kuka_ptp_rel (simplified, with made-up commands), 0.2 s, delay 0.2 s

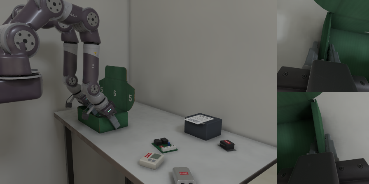R joints -14 42 47 96 12 -37 2, 450 -121 24, 54 0 -84, 1 -100 0, 14. L joints -17 42 43 99 15 -38 2, 452 107 34, 55 0 -83, 0 -100 0, 25. Torso joints 774. Base. Camera -67 -961 375, 60 77 -19, 79 -61 0

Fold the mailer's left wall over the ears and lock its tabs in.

R: GRIP(11.2)
L: PTP_REL {A1 -0.06, A2 0.05, A3 -0.02, A4 -0.03, A5 0.14, A6 -0.05, A7 -0.20}
L: GRIP(1.3)
